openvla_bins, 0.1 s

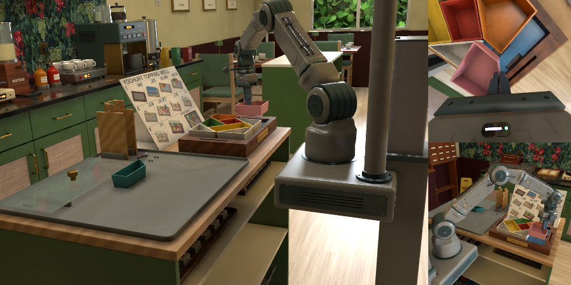R 141 -164 1865, 8 98 19, -39 -15 91, 3. Base. Camera 493, -4 -96 -28

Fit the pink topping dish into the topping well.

129 132 129 129 128 130 0 128 128 128
